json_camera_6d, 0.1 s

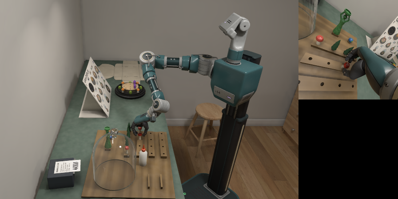R -53 193 1497, -5 87 49, -97 -16 18, 29, tips 15 25 124, 24 69 125, 7 69 125, -10 40 66, -21 39 59. Base. Camera 965, 6 -87 -49
{"arm": {"position": [-0.053, 0.193, 1.497], "rotation": [-0.236, 0.467, -0.852, -0.971, -0.159, 0.181], "gripper": 0.029, "thumb": [0.015, 0.025, 0.124], "index": [0.024, 0.069, 0.125], "middle": [0.007, 0.069, 0.125], "ring": [-0.010, 0.040, 0.066], "little": [-0.021, 0.039, 0.059]}, "base": [0.000, 0.000, 0.000]}

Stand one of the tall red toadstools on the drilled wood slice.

{"arm": {"position": [-0.052, 0.194, 1.498], "rotation": [-0.235, 0.467, -0.852, -0.971, -0.158, 0.181], "gripper": 0.026, "thumb": [0.015, 0.028, 0.124], "index": [0.024, 0.066, 0.125], "middle": [0.007, 0.066, 0.125], "ring": [-0.010, 0.040, 0.065], "little": [-0.021, 0.040, 0.059]}, "base": [0.000, 0.000, 0.000]}
